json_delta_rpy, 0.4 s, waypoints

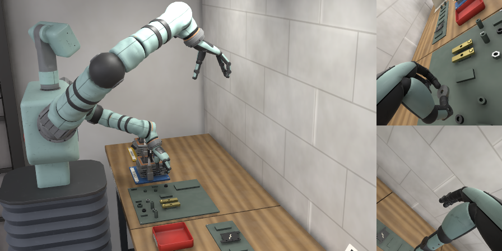R 484 -283 1464, 0 0 -100, 100 0 0, 81, tips 13 -10 103, 18 89 104, 3 90 105. L 404 169 961, 3 -5 -100, -56 83 -6, 10, tips 15 -23 91, 15 -54 92, 5 -37 53. Base. Camera 85 -1639 1756, 22 93 -30, 97 -24 -3

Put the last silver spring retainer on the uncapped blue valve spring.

{"right": {"position": {"x": 0.1, "y": 0.4, "z": 0.1}}, "left": {"position": {"x": 6.3, "y": 120.1, "z": 28.7}, "rotation": {"roll": -0.2, "pitch": -1.7, "yaw": -15.0}, "grip": 0.00, "thumb": {"thumb_x": 0.8, "thumb_y": -6.8, "thumb_z": -3.0}, "index": {"index_x": 1.1, "index_y": 6.3, "index_z": -2.7}, "middle": {"middle_x": 0.0, "middle_y": 0.0, "middle_z": -0.1}}, "base": {"forward": 0.0, "left": 0.1, "turn_left": 0.0}}
